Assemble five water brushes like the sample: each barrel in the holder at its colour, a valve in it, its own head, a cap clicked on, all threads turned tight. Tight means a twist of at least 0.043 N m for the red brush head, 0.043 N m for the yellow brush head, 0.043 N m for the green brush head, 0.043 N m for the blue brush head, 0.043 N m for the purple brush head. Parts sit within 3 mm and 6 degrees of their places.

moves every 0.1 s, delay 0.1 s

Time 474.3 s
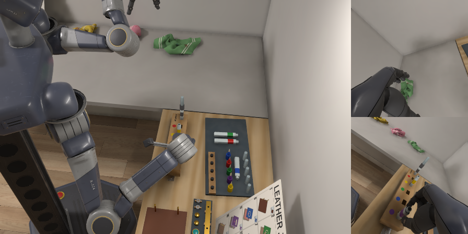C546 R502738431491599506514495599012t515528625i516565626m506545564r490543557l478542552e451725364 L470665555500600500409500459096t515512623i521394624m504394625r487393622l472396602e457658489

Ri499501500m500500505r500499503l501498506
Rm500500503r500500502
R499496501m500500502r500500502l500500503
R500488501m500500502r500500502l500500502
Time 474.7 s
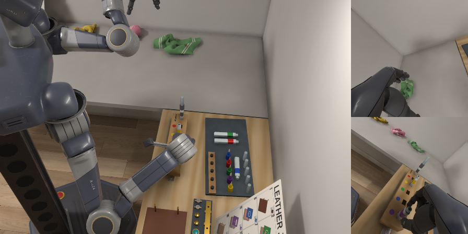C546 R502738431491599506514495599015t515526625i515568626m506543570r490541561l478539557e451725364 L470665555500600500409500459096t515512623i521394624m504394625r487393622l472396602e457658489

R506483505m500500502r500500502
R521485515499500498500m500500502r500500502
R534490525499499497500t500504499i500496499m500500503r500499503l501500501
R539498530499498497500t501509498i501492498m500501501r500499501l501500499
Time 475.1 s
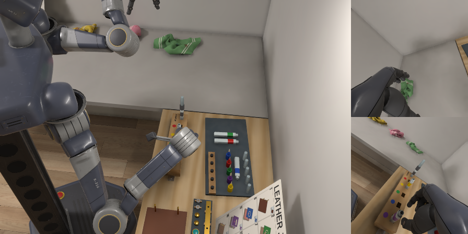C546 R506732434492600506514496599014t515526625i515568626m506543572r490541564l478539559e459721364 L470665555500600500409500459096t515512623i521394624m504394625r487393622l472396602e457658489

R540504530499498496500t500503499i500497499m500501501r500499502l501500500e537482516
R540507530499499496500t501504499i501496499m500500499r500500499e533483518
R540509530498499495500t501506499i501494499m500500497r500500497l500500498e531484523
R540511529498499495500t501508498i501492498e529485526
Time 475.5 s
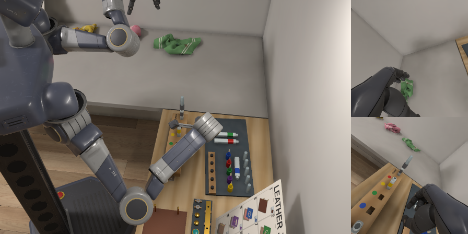C546 R524733447496600504511497599007t515531623i516563624m506544573r490540566l479539559e475713371 L470665555500600500409500459096t515512623i521394624m504394625r487393622l472396602e458658488

R540512529499498495500t500496501i499504501m500500502r500500502l500500501e527486529
R540512529499498495500m500500502r500500502l500500502e525485532
R540513529499499495500m500500502e523484535
R539514528499499495500m500500501r500500501l500500501e522483538
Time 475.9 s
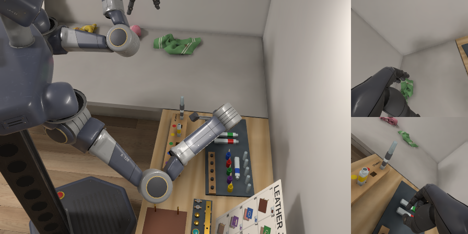C546 R542738460502600501508499600005t516532624i516562625m507543573r490540565l479539559e487706383 L470665555500600500409500459096t515512623i521394624m504394625r487393622l472396602e457658488

R535513525499499496500
R527509519499499497500
R517506512
R507503504
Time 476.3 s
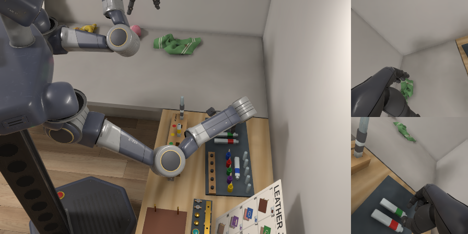C546 R558743471506600499506500600009t515529624i515564625m507543574r490540566l479539560e495699399 L470665555500600500409500459096t515512623i521394624m504394625r487393622l472396602e457658488

hold
hold
hold
hold
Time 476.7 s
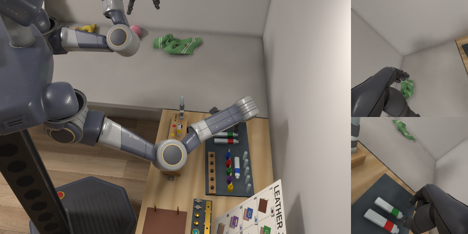C546 R560744472507600499506500600010t515529624i515564625m507543574r490540566l479539560e496698401 L470665555500600500409500459096t515512623i521394624m504394625r487393622l472396602e457658488

R499508501
R498516501500499500500
R498519501
R499518500500499499500
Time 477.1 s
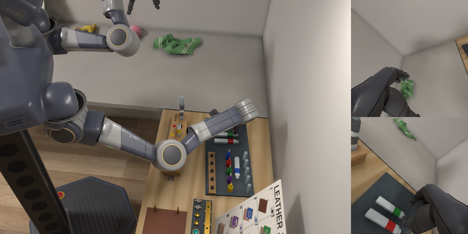C546 R560748472507600499505500600010t515529624i515564625m507543574r490540566l479539560e495700402 L470665555500600500409500459096t515512623i521394624m504394625r487393622l472396602e457658488

R499514501500497499500
R499509503500496500500
hold
hold
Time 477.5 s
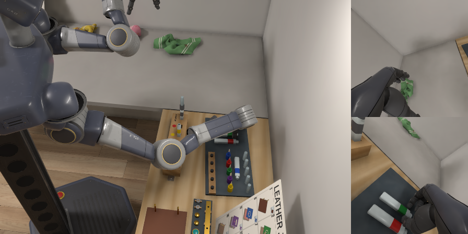C546 R560754473507600500502500600010t515529624i515564625m507543574r490540566l479539560e495701405 L470665555500600500409500459096t515512623i521394624m504394625r487393622l472396602e457658488

hold
Rt499505500i500497500
hold
Ri500496500
Rt500501500i500499500
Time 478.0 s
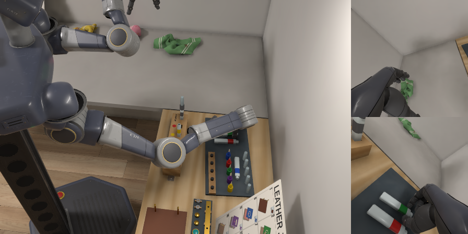C546 R560755473507600500501500600006t515532624i515563625m507543574r490540566l479539560e495701405 L470665555500600500409500459096t515512623i521394624m504394625r487393622l472396602e457658488

Rt501504499i501495499m500500499r500500499l500500499
Rt501509497i501491497m500500497r500500497l501500497
R498500500t502511496i502489496
Rt501510497m500500497r500500497
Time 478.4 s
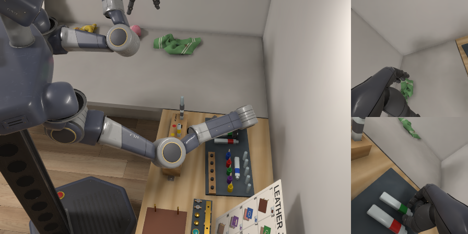C546 R560755473507600500501500600004t515533624i515562625m507544572r490540564l479539558e495701405 L470665555500600500409500459096t515512623i521394624m504394625r487393622l472396602e457658488

Rt501511497i502489497m500500497r500500497l501500497
Rm500500497
Rm500500497r500500497
Rm500500497r500500497l500500498
hold
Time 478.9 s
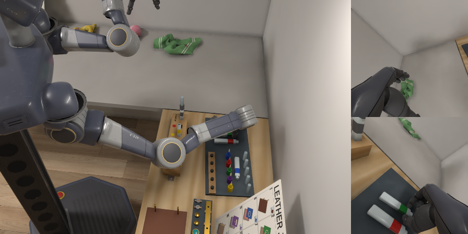C546 R560755473507600500501500600004t515533624i516561625m507544568r491540560l480539555e495701405 L470665555500600500409500459096t515512623i521394624m504394625r487393622l472396602e457658488

R498495499m500500497r499501498l500501498
R498487498
R493482494500500497500
R484482488500501493500m500501498r500501499l500501499e492510467
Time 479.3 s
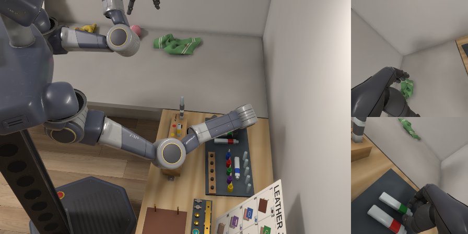C546 R560752473507600500501500600004t515533624i516561625m507544565r490540558l479540552e495701404 L470665555500600500409500459096t515512623i521394624m504394625r487393622l472396602e457658488

R476485482499502490500
R472487479499502487500
R469489479499503484500r500501499l500501499
R467491480499503482500
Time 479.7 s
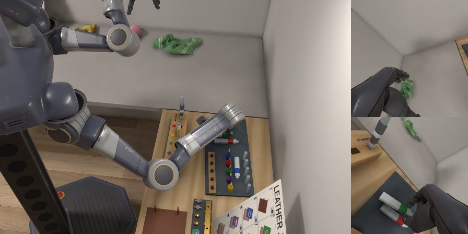C546 R552746465522598498504501600005t515533624i516561625m507545563r490541557l479541552e488708387 L470665555500600500409500459096t515512623i521394624m504394625r487393622l472396602e457658488

R466493481499503482500
R466496481499503482500r499502499e459525476
R465499482498503483500
R465504486498502484500
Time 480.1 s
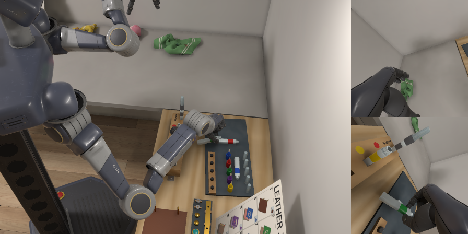C546 R539743456547588495509500600005t515533624i516561625m507545563r490542556l478542551e471719373 L470665555500600500409500459096t515512623i521394624m504394625r487393622l472396602e457658489

R468507491499502488500
R477499496500501500500
R485490500501500512500
R489486501502500518500
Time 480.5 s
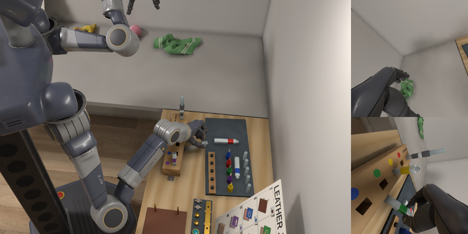C546 R526744451559580493513499599005t515533624i516561625m507545563r490543556l478542551e453729371 L469665555500600500409500459096t515512623i521394624m504394625r487393622l472396602e457658489

R489486501502500520500
R487487502502500519500
R486488502502500518500
R486489502502500518500
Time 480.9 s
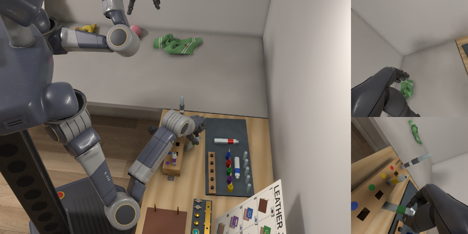C546 R521739452535594496512500599005t515533624i516561625m507545563r490543556l478542551e464723371 L470665555500600500409500459096t515512623i521394624m504394625r487393622l472396602e457658489

R486491502502500519500
R484493502502500518500
R484493502502500515500
R489489501501500509500
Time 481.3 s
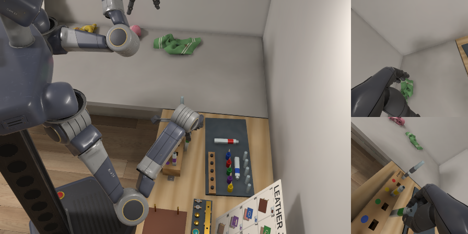C546 R513735453508600499512500599005t515533624i516561625m507545563r490543556l478542551e470720372 L470665555500600500409500459096t515512623i521394624m504394625r487393622l472396602e457658488

R494483501
R495481501e510490498
R492483501e507491497
R487490501
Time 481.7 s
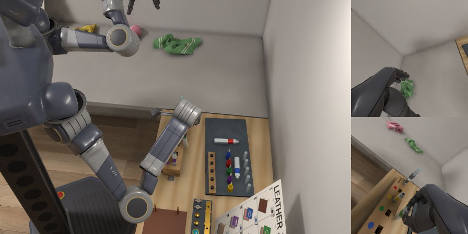C546 R510729453500600500512500599005t515533624i516561625m507545563r490543556l478542551e473717372 L470665555500600500409500459096t515512623i521394624m504394625r487393622l472396602e457658488

R484497502
R489501501
hold
R499499500t502511497
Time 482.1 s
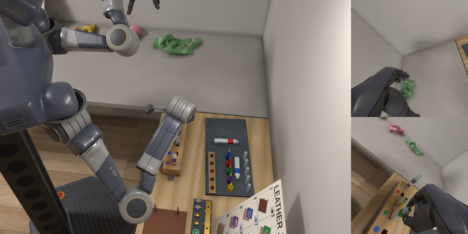C546 R505727454500600500512500599005t515533624i516561625m507545563r490543556l478542551e472717372 L470665555500600500409500459096t515512623i521394624m504394625r487393622l472396602e457658488

hold
R499500500501500500500
R498502500502501499500
R498504500504501497500
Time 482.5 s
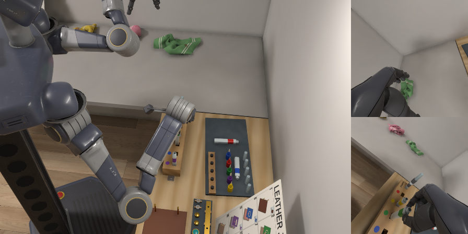C546 R505727454500600500512500599005t516533624i516561625m507545563r490543556l478542551e472717371 L470665555500600500409500459096t515512623i521394624m504394625r487393622l472396602e457658488

R498505500
R499505500
R499505500500500499500
R499505500
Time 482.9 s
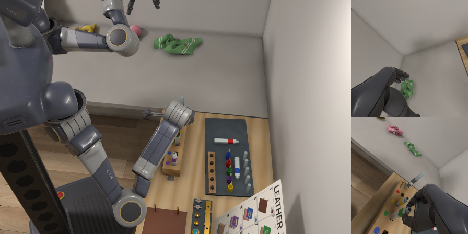C546 R505729454503600504513496599005t516533624i516561625m507545563r490543556l478542551e468720371 L470665555500600500409500459096t515512623i521394624m504394625r487393622l472396602e457658488

R498505501
R498505501
R499505500
R499505500
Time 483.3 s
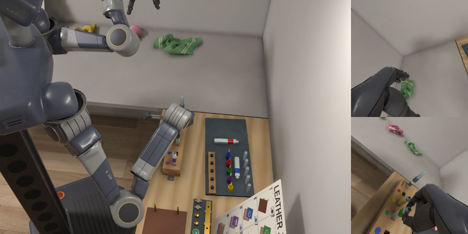C546 R505732454503600504513496599005t516533624i516561625m507545563r490543556l478542551e466722371 L470665555500600500409500459096t515512623i521394624m504394625r487393622l472396602e457658488

R499505500
R499505500
R499505500
R499505500
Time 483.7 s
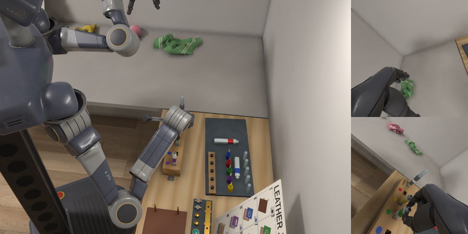C546 R505734454503600504513496599005t516533624i516561625m507545563r490543556l478542551e464723372 L470665555500600500409500459096t515512623i521394624m504394625r487393622l472396602e457658488

R499505500
R499505500
R499504501
hold
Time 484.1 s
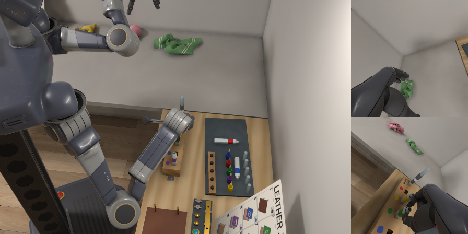C546 R505737454503600504513496599005t516533624i516561625m507545563r490543556l478542551e463724372 L470665555500600500409500459096t515512623i521394624m504394625r487393622l472396602e457658488

hold
hold
Rt501507498i501493498
Rt500502500i500498500
Rt500499500i500501500
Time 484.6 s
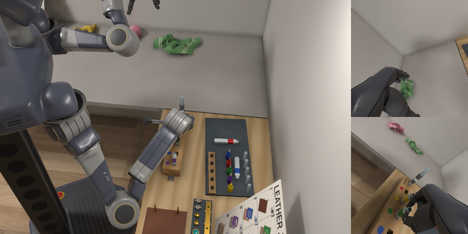C546 R505737454503600504513496599005t516533624i516561625m507545563r490543556l478542551e463724372 L470665555500600500409500459096t515512623i521394624m504394625r487393622l472396602e458658488

Rt500498500i500502500
Rt500497500i500504500
Rt500496500i500504500
Rm500500501r500499501l500500501
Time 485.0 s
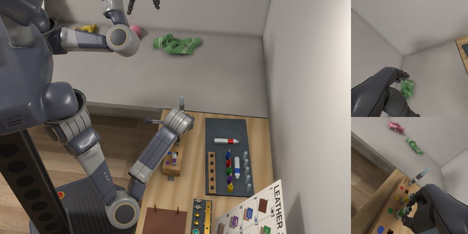C546 R505737454503600504513496599009t515530624i516565626m507545563r490543556l478542551e463725372 L470665555500600500409500459096t515512623i521394624m504394625r487393622l472396602e458658488

Rt500497500m500499505r500498504l500498504
Rm500498507r500499503l500499503
Rm499499507r500498506l501498505
R499497500i499500500m499500503r500499504l500500503
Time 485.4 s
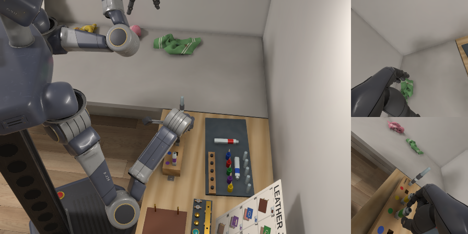C546 R505737454503600504513496599013t515527624i516567626m507543569r490542559l478541554e462725372 L470665555500600500409500459096t515512623i521394624m504394625r487393622l472396602e457658488

R500491500m500500502r500500504l500500503
R507487501m500500502r500501503l500500502
R523492504r500500502e523485501
R537499507499499499500t500501500i500498500m500501503r500499503l501499502
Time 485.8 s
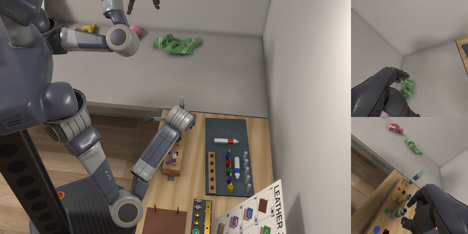C546 R506734454504600504513496599013t515527624i515567626m506543571r490541564l478540557e465723372 L470665555500600500409500459096t515512623i521394624m504394625r487393622l472396602e457658488

R544504508499498499500t500506499i501494499m500501501r500499501l501499501
R546507509499498499500t500501500i500498500m500501502r500500501l501499501
R545509508499498498500t500505499i500495499m499500500
R545509508499498498500t500499500i500501500m500500501
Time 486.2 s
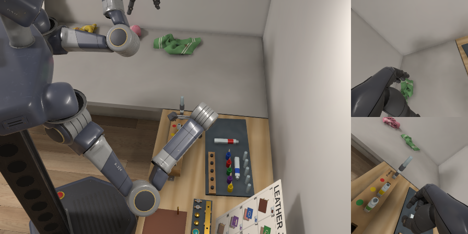C546 R527736458504600502510498599009t515530624i515564625m506544574r490540566l479539559e477715376 L470665555500600500409500459096t515512623i521394624m504394625r487393622l472396602e457658489

R544510508499498498500i500501500e523481519
R545510508e523480522
R544511508499499498500e522481526
R540510507499498498500e519482528
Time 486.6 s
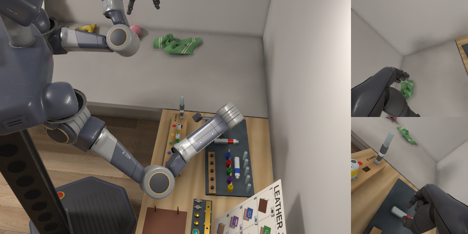C546 R547741461505600501508499600010t515529624i516564625m506544574r490540566l479539559e487707385 L470665555500600500409500459096t515512623i521394624m504394625r487393622l472396602e457658488

R530507505e514485524
R518505503
R507502501
R501500500
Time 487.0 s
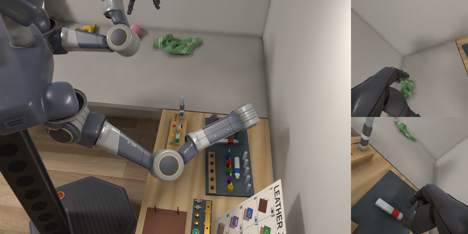C546 R559744463506600500506499600010t515529624i516564625m506544574r490540566l479539559e494701395 L470665555500600500409500459096t515512623i521394624m504394625r487393622l472396602e457658488

hold
hold
R498507500499499500500
R498515499
R498520500
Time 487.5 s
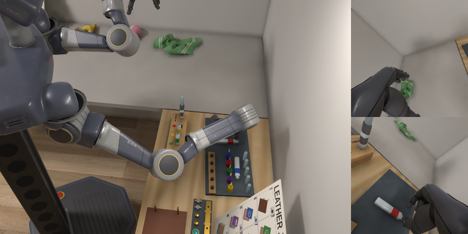C546 R559745463507600500506500600010t515529624i516564625m506544574r490540566l479539559e494701395 L470665555500600500409500459096t515512623i521394624m504394625r487393622l472396602e457658488

R499519500
R499515500
R499509500
hold
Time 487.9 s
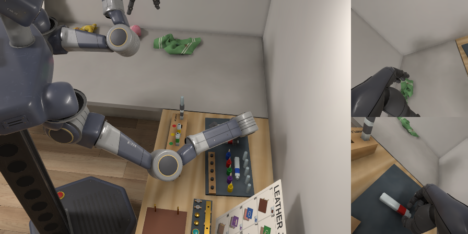C546 R559753463507600500505500600010t515529624i516564625m506544574r490540566l479539559e492704397 L470665555500600500409500459096t515512623i521394624m504394625r487393622l472396602e457658488

R498500500
Rt500503500i500497500
Rt500504500i500496500
hold
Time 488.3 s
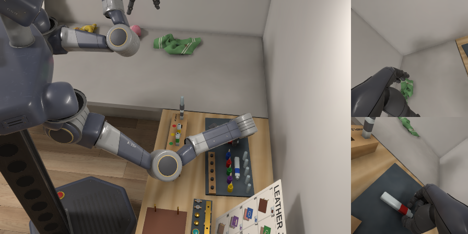C546 R559755463507600500505500600010t515529624i515564625m506544574r490540566l479539559e492705397 L470665555500600500409500459096t515512623i521394624m504394625r487393622l472396602e457658488

Rt500503500i501495500
R499500500t500501500i500497499
Rt500506499i501493498m500500498r500500498l500501499
Rt501510497i502489496m500500497r500500497l501500497
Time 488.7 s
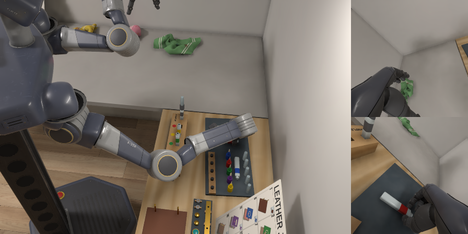C546 R559754463507600500505500600006t515532624i515562626m506544574r490540566l479539559e492704397 L470665555500600500409500459096t515512623i521394624m504394625r487393622l472396602e457658488

Rm500500497
Rt501511497i502488497m500500497r500500497l501501497
Rm500500497r500500497l501500497
Rm500500497l500500498
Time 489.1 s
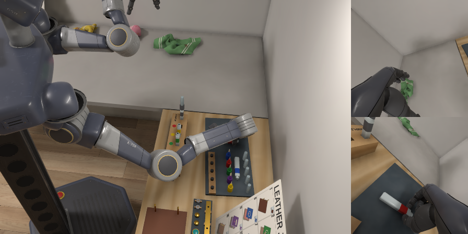C546 R559755463507600500505500600005t515533624i516561625m507544571r490540562l479540556e492704397 L470665555500600500409500459096t515512623i521394624m504394625r487393622l472396602e457658488

Ri501489496m500500497r500500497l500500498
hold
R499498500m500500497r500501497l500501498
R498492500
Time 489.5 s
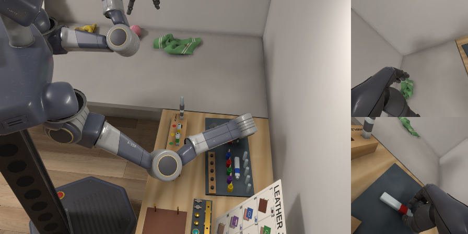C546 R559755463507600500505500600005t515533624i515561625m507544567r490540559l479540553e492704397 L470665555500600500409500459096t515512623i521394624m504394625r487393622l472396602e457658488

R495484501500500499500m500500497r500501498l500501498
R486481504499501494500
R476482507498501488500e487512475
R470486509498501484500m500501498r500501499l500501499e483516474
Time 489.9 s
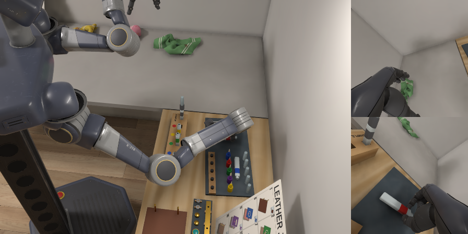C546 R556749464513599498506501600005t515532624i515561625m507544564r490541557l478541551e491705394 L470665555500600500409500459096t515512623i521394624m504394625r487393622l472396602e457658488

R469489509499502483500e481518479
R469491510499502482500
R469493510498502482500
R468496510498502482500
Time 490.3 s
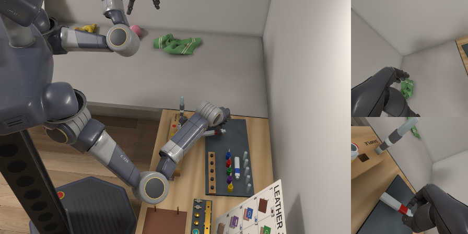C546 R544744468538592495509501600005t515532624i516561625m507545562r490542556l478542551e483713384 L470665555500600500409500459096t515512623i521394624m504394625r487393622l472396602e457658489

R468499509499501483500
R470503507499501485500
R474504506499502490500
R480497504500501502500
